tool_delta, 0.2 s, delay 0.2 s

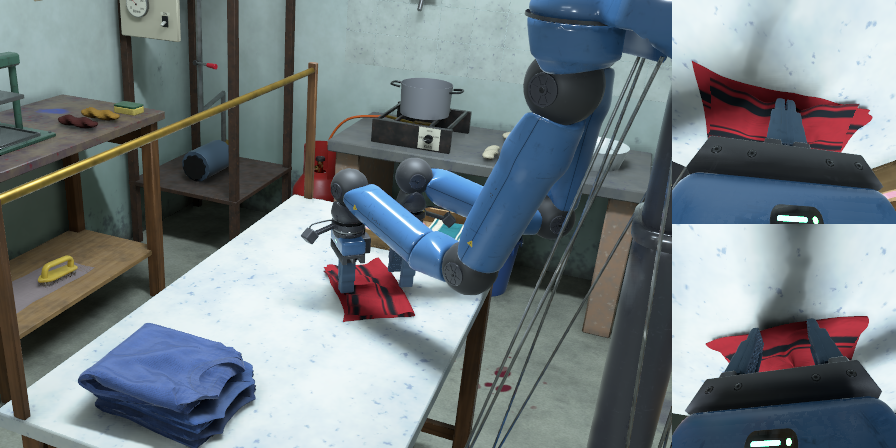R 173 723 1438, -5 100 -1, 26 0 -97, 63. L 56 739 1404, 2 100 1, -26 0 96, 2. Base. Camera 759, 2 39 92, 100 -5 0

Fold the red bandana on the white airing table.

R500500500 L498501502500500500512 B500500500
